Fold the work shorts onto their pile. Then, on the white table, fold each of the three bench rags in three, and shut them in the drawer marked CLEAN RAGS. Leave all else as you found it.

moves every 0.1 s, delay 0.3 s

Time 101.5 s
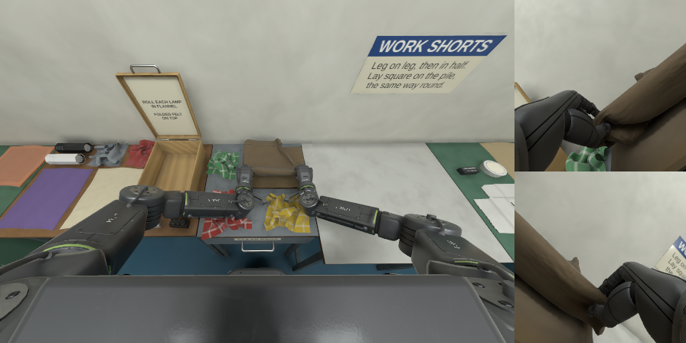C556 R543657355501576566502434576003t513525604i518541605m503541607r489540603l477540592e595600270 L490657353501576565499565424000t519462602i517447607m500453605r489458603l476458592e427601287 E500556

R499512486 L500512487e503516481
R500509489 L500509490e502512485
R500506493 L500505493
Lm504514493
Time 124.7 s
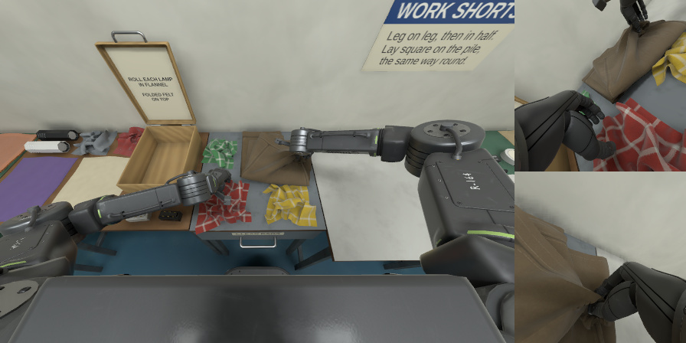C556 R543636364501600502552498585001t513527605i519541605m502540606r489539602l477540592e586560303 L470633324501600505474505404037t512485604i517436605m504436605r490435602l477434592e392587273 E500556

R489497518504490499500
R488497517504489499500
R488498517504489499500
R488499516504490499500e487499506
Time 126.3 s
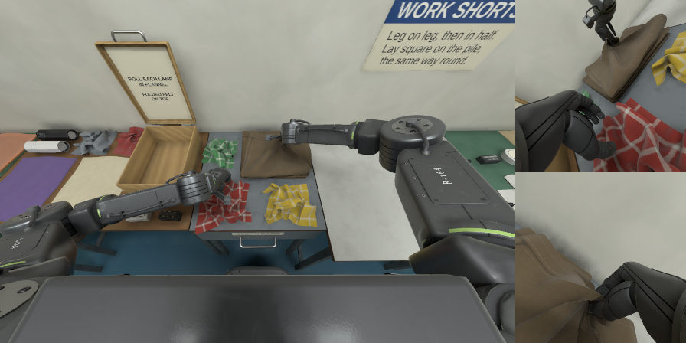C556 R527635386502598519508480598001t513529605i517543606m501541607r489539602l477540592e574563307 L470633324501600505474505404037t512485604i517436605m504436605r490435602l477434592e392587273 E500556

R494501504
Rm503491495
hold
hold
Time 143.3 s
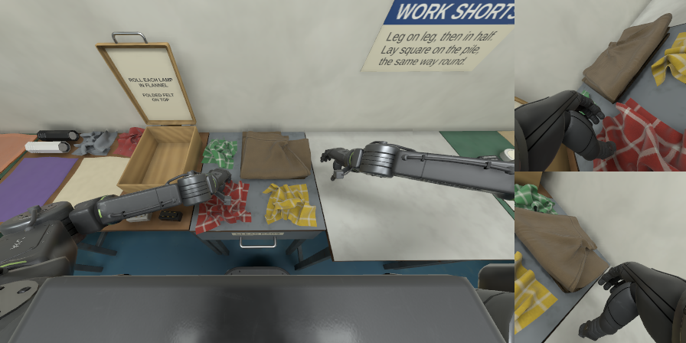C556 R560619333499600504480496598064t512501605i517577605m503577605r489578602l477576591e622548266 L470634324501600505474505404037t512485604i517436605m504436605r490435602l477434592e392587273 E500556

R502498495 B462481500
B454477500
B448474499
B444473499
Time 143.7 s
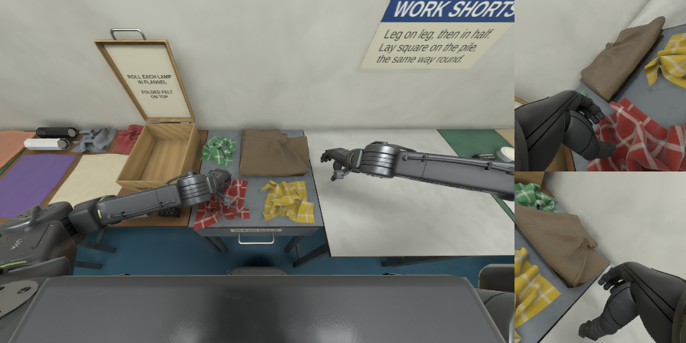C556 R561619332499600503480497598064t512501605i517577605m503577605r489578602l477576591e624548262 L471634323501600505474505404037t512485604i517436605m504436605r490435602l477434592e394587269 E500556

B442472500
B443472500
B447473500
B453477500
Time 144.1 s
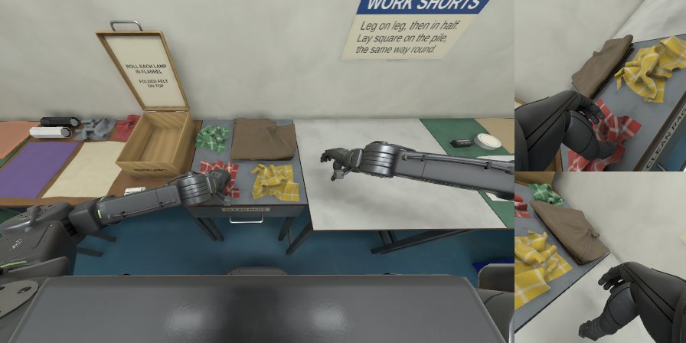C556 R560619333499600503480497598064t512501605i517577605m503577605r489578602l477576591e623548263 L470634324501600505474505404037t512485604i517436605m504436605r490435602l477434592e393587270 E500556

R499500501 B461481500
B470485499
B481490500
hold
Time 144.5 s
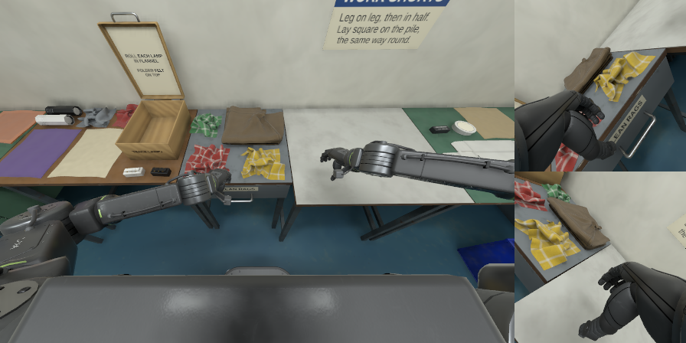C556 R560619334499600503480496598064t512501605i517577605m503577605r489578602l477576591e622548266 L470634325501600506474506404037t512485604i517436605m504436605r490435602l477434592e392587273 E500556

hold
hold
hold
hold
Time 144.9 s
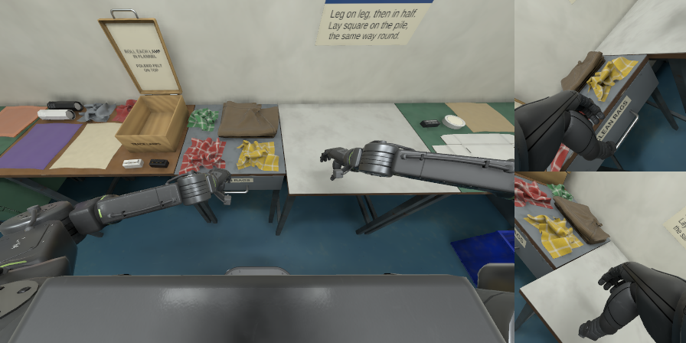C556 R560619334499600504480496598064t512501605i517577605m503577605r489578602l477576591e621548268 L470634325501600506474506404037t512485604i517436605m504436605r490435602l477434592e391587275 E500556

hold
hold
hold
hold
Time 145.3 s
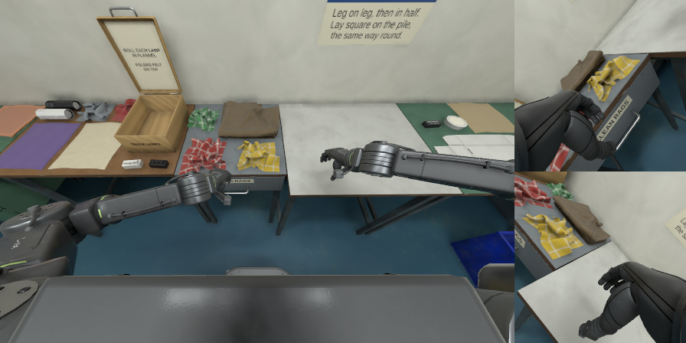C556 R560619333499600503480497598064t512501605i517577605m503577605r489578602l477576591e622548266 L470634324501600505474505404037t512485604i517436605m504436605r490435602l477434592e392587273 E500556

hold
hold
L500505498503499499500t500501500i501499500m500499500r500499500l500499500
L500513497507497499500
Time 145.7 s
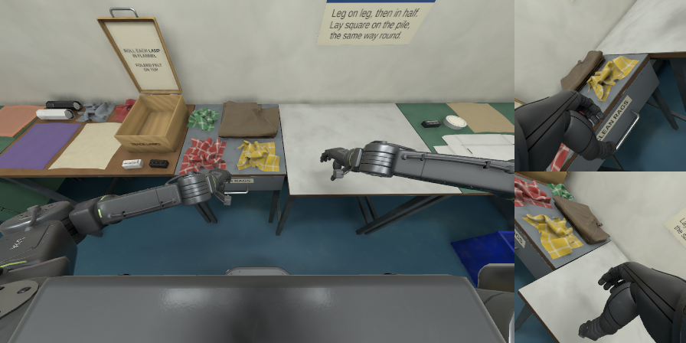C556 R560619334499600503480497598064t512501605i517577605m503577605r489578602l477576591e622548266 L470634324501600505474505404037t512485604i517436605m504436605r490435602l477434592e392587273 E500556

L499524496512495498500
L499532495516493497500
L499538494519491497500
L500540494520491497500
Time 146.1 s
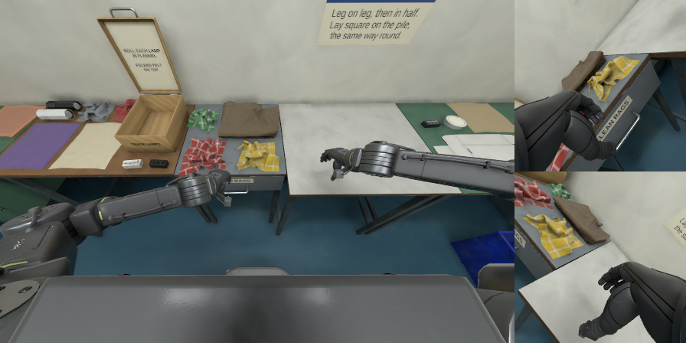C556 R560619334499600503480497598064t512501605i517577605m503577605r489578602l477576591e622548267 L470636324502600509476509403039t512486604i518435605m503435605r490435602l477433592e392590271 E500556

L500542494521491497500e515529475
L500542495521492497500
L501542498521492497500
L501542502521493497500
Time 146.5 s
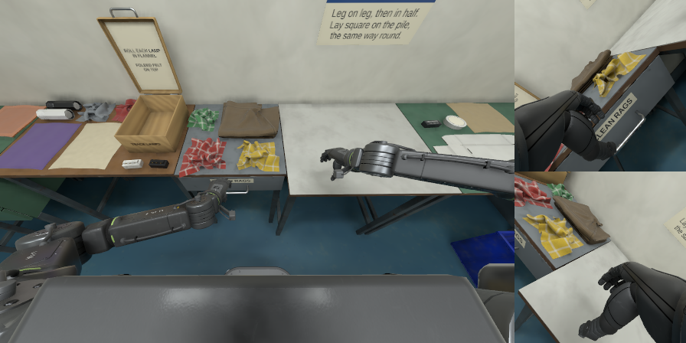C556 R560619334499600503480497598064t512501605i517577605m503577605r489578602l477576591e622548267 L470648324503596529485529405039t512486604i518435605m503435605r490434602l477433592e395599262 E500556

L501543512521493498500
L500541520520494499500
L501535523517496500500
L500527520513497500500
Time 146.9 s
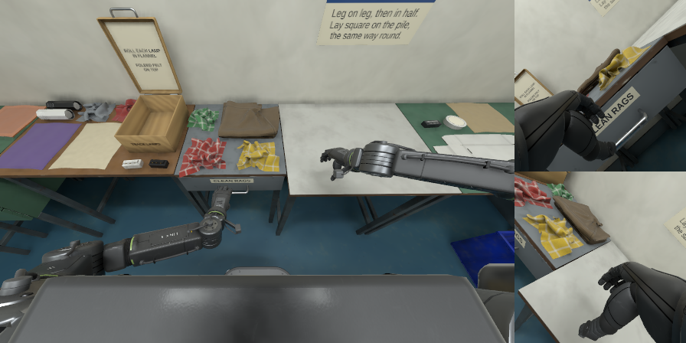C556 R560619334499600503480497598064t512501605i517577605m503577605r489578602l477576591e622548267 L470661325503587550495550414039t512486604i518435605m503435605r490434602l477433592e403608256 E500556

L500516514509498500500
hold
L500502502
hold
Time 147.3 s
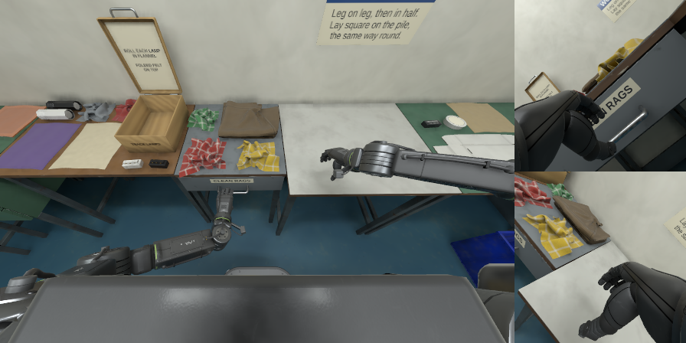C556 R560619334499600503480497598064t512501605i517577605m503577605r489578602l477576591e621548267 L470672332500576565499565424039t512486604i518435605m503435605r490434602l477433592e413614257 E500556

hold
hold
hold
hold
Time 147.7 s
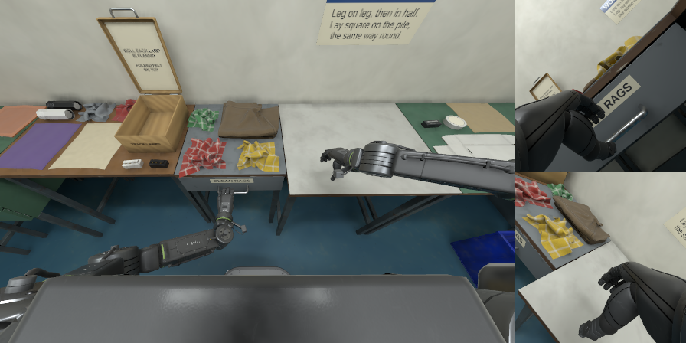C556 R560619334499600503480497598064t512501605i517577605m503577605r489578602l477576591e621548267 L470673333500574567500567426039t512486604i518435605m503435605r490434602l477433592e415614257 E500556

L500500500
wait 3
L499503502
L499506505
L499511510
L499515513e513502512
L499517516
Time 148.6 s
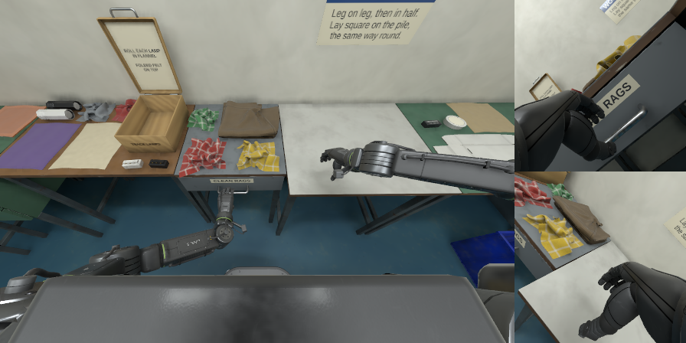C556 R560619334499600503480497598064t512501605i517577605m503577605r489578602l477576591e621548267 L470674334500574567500567426039t512486604i518435605m503435605r490434602l477433592e415615258 E500556

L499518517
L499516514
L499512510
L499507506
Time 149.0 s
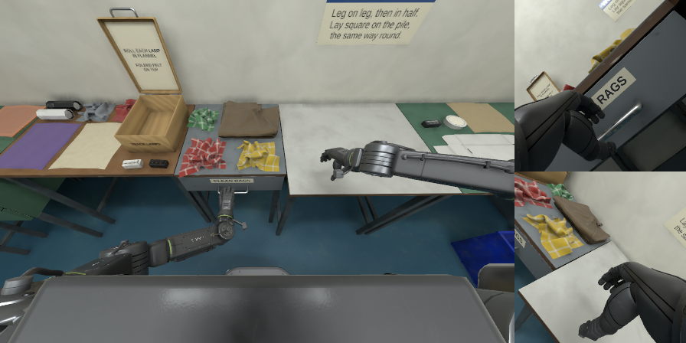C556 R560619334499600503480497598064t512501605i517577605m503577605r489578602l477576591e621548267 L470679339500574567500567426039t512486604i518435605m503435605r490434602l477433592e420615261 E500556

hold
hold
hold
L500499499
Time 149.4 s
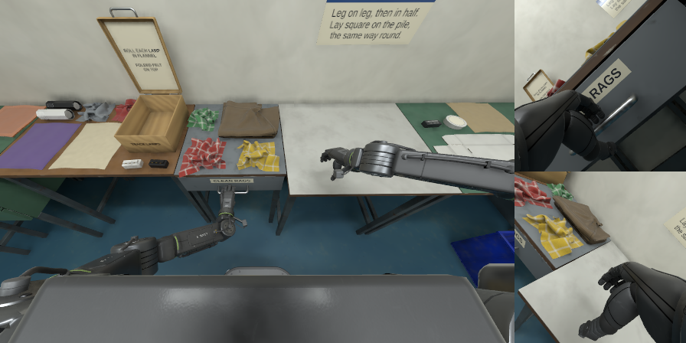C556 R560619334499600503480497598064t512501605i517577605m503577605r489578602l477576591e621548267 L470683342500574567500567426039t512486604i518435605m503435605r490434602l477433592e424616263 E500556

hold
Lt500497500i500503500m500502500r500503500l500502500
Lt500495500i500505500m500505500r500505500l500504500
Lr500505500l500504500
Lt500496500i500505500m500505500r500506500l500504500
Lt500496500i500504500m500505500r500506500l500504500
Lt500496500i500504500r500506500l500505500
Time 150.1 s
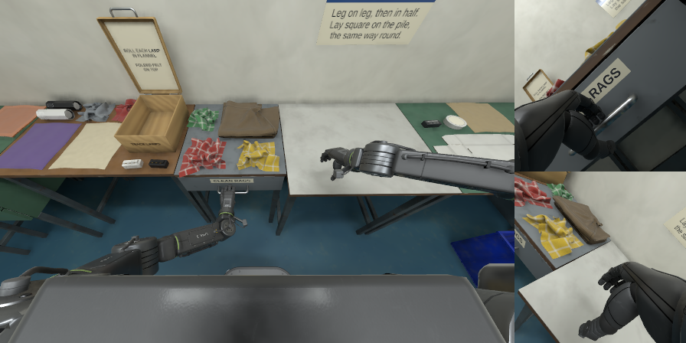C556 R560619334499600503480497598064t512501605i517577605m503577605r489578602l477576591e621548267 L470683342500574567500567426031t512482604i518439605m504439605r490439602l477436592e424616263 E500556

Lt500496500i500504500m500504500r500506500l500505500
Lt500496500i500504500m500505500r500506500l500505500
Lt500496500i500504500r500506500l500505500
Lt500496500i500505500m500505500r500501499l500505500
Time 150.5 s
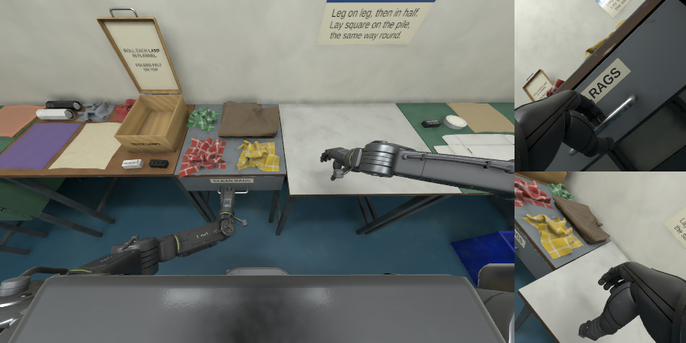C556 R560619334499600503480497598064t512501605i517577605m503577605r489578602l477576591e621548267 L470683342500574567500567426022t512478604i518444605m504444605r490446602l477442592e424616263 E500556

Lt500496500i500505500m500505500r500500499l500506500
Lt500496500i500505500m500505500l500506500
Lt500495500i499500500m499500500l500506500
Lt500495500m500499500l501500500
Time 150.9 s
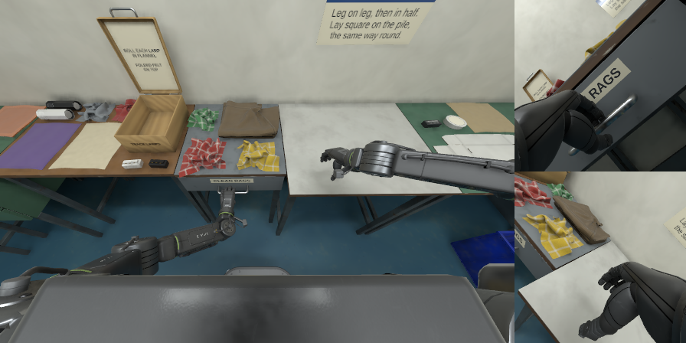C556 R560619334499600503480497598064t512501605i517577605m503577605r489578602l477576591e621548267 L470683342500574567500567426012t512474604i518449605m504449605r490448602l477448592e424616263 E500556

Lt500495500i500499500l501499499
Lt500495500
Lt500495500
L499500499500500499500t501492497i500506498m500504499
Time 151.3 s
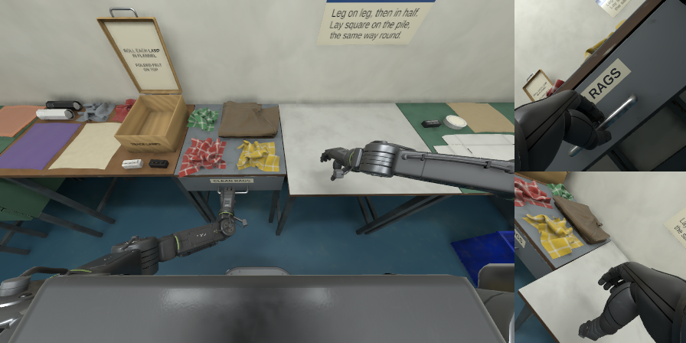C556 R560619334499600503480497598064t512501605i517577605m503577605r489578602l477576591e621548267 L470683342500574567500567426007t513468605i517448606m503449606r490447602l477449592e424616263 E500556

Lt503477488i499515495m500508497r500504499l500501500
Lt506465476i499522490m500512494r500506498l500502500
Lt506464474i498522489m501512494r501507498l500503499
Li499522489r501507498l500504499
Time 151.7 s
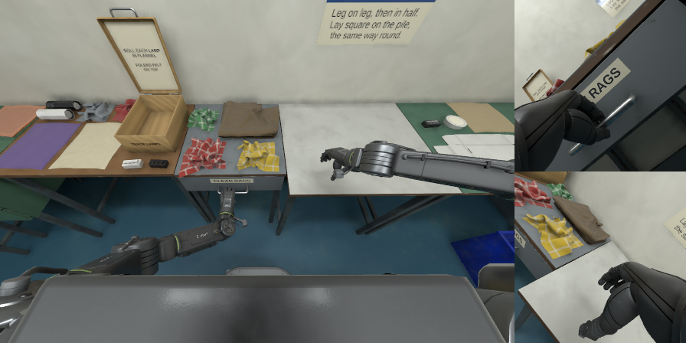C556 R560619334499600503480497598064t512501605i517577605m503577605r489578602l477576591e621548266 L470683342500574567500567426001t513464604i518450605m503450605r490447602l477448592e424616263 E500556

L500496498t506467476l501505499
Lt505467476m500508496
Li498520490r500506498
hold
hold
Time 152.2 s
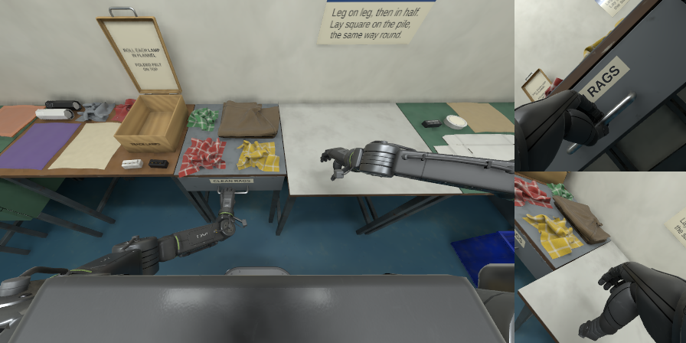C556 R560619333499600503480497598064t512501605i517577605m503577605r489578602l477576591e622548266 L470683342500575567500567425000t514462603i518453604m504454604r490451602l477448592e424616263 E500556

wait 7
L500496497
L500496494t504467477m500507497r501507497l500506499
L500496492
L500496490
L500496488
L501496487
L501496485t506466474i498521489m501509494r500506498l500504499
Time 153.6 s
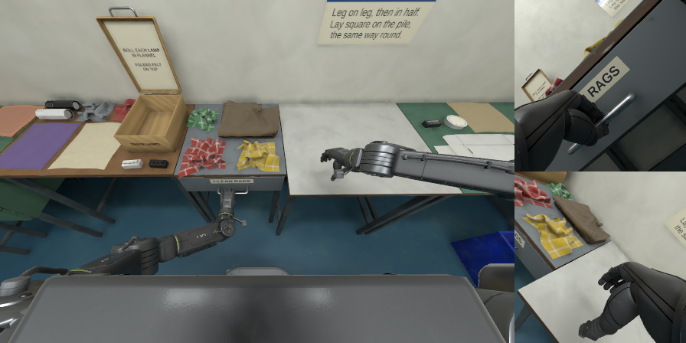C556 R560619333499600503480497598064t512501605i517577605m503577605r489578602l477576591e622548265 L470683341500574567500567426000t513462603i518452605m504454605r490451602l477448592e423616262 E500556

L501496485
L500496486
L500496488
L500496491
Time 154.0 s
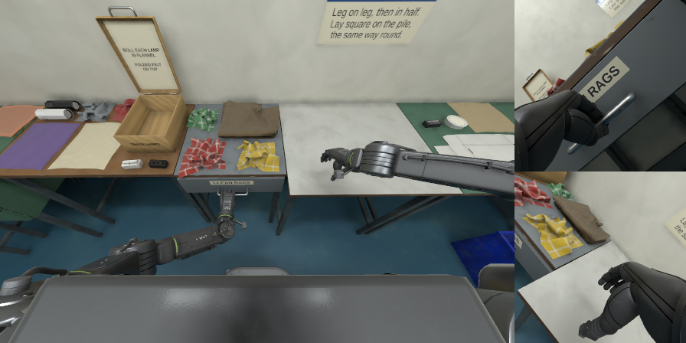C556 R560619333499600503480497598064t512501605i517577605m503577605r489578602l477576591e622548265 L470683338500575567500567425000t514461603i518452605m505454604r489451602l477447592e423616260 E500556

hold
Lm499507496r501505498
hold
hold
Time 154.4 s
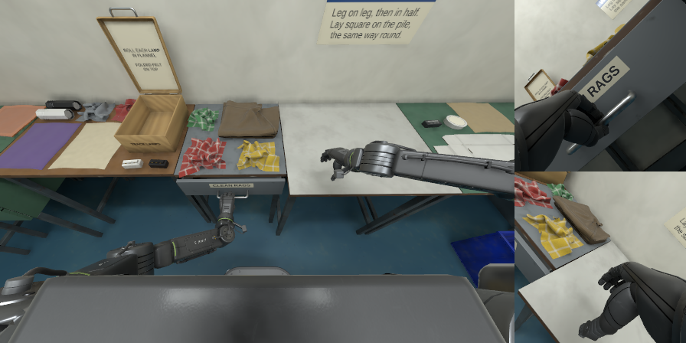C556 R560619333499600503480497598064t512501605i517577605m503577605r489578602l477576591e622548266 L470684336500574567500567426000t514461602i518453604m505455603r489452602l477447592e422616259 E500556

L500496496
L500496491
L500496485
L500496477
L500496473
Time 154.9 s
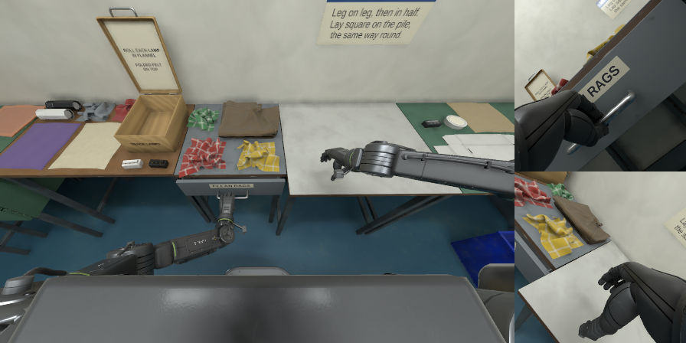C556 R560619333499600503480497598064t512501605i517577605m503577605r489578602l477576591e622548266 L470684335500574567500567426000t514461602i518453604m504455604r490452602l477447592e421616259 E500556

L500496470
L501496469
L501496468
L500496468
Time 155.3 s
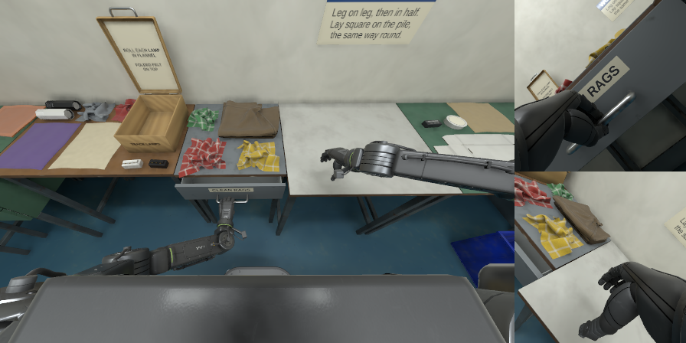C556 R560619333499600503480497598064t512501605i517577605m503577605r489578602l477576591e622548266 L470684328500574567500567426000t514461602i518453604m504455604r490452602l477447592e419617255 E500556

L500497468501500500500
L500497468
L500497468
L500497468
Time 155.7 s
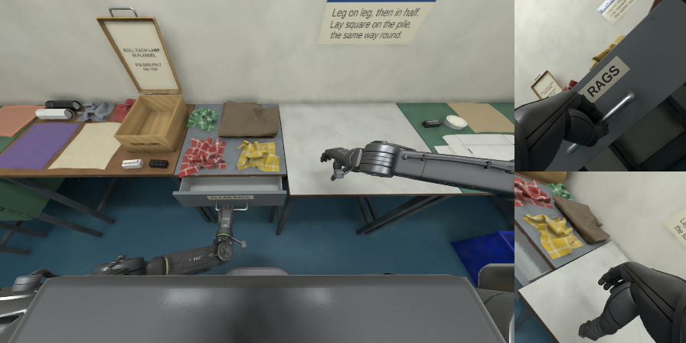C556 R560619333499600503480497598064t512501605i517577605m503577605r489578602l477576591e622548266 L470684319500574567499567426000t514461602i518453604m504455604r490452602l477447592e417617250 E500556

L500497468
L500497468
L500497468
L501498468501500499500
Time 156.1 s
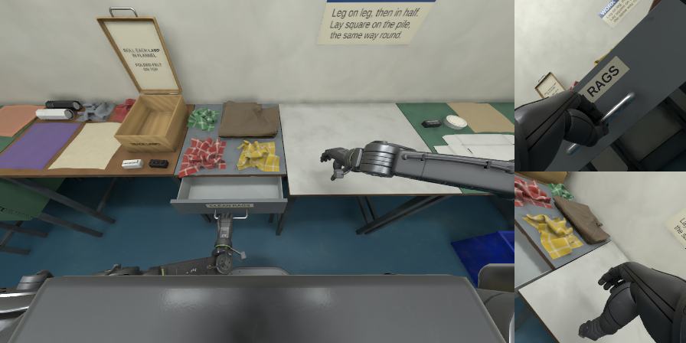C556 R560619333499600503480497598064t512501605i517577605m503577605r489578602l477576591e622548266 L470684309500574567499567426000t514461602i518453604m504455604r490452602l477447592e416617246 E500556

L500498468
L500498468
L500498468
L500498468
